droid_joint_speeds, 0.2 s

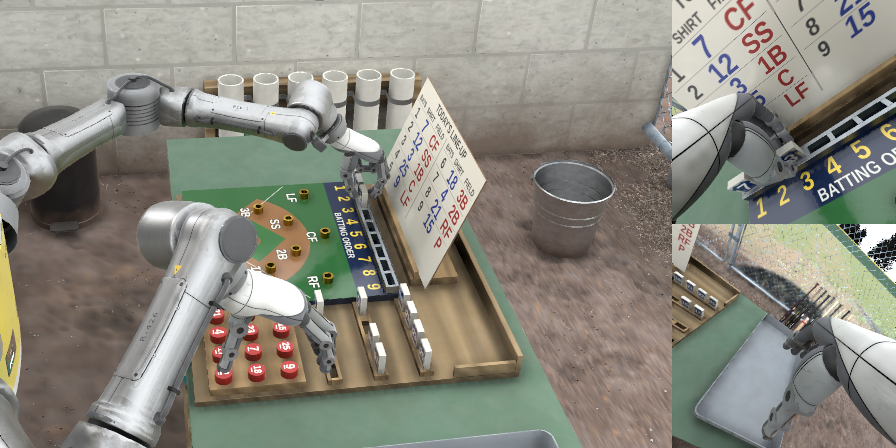R joints 82 88 -35 111 -88 97 -135, 494 -300 1190, 0 0 -100, 100 0 0, 104, tips 9 -10 133, 25 112 135, 7 113 135, -11 113 131. L joints 63 69 -59 82 70 -54 31, 786 458 921, 4 -2 -100, -100 1 -4, 22, tips 15 -31 134, 25 -70 135, 7 -70 135, -11 -43 69. Torso joints 621. Base. Camera 363 -1216 2039, 18 80 -57, 98 -18 5

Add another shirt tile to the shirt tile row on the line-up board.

[0.00, 0.00, 0.00, 0.00, 0.00, 0.00, 0.00, 0.00, 0.000, 0.000, 0.000, 0.000, 0.000, 0.000, 0.000, 0.000, 0.000, 0.000, 0.000, 0.000, 0.17, 0.03, 0.06, 0.02, 0.09, -0.22, -0.02, 0.78, 0.000, 0.000, 0.000, 0.000, 0.000, 0.000, 0.000, 0.000, 0.000, 0.000, 0.000, 0.000, 0.000, 0.000, 0.000, 0.00]
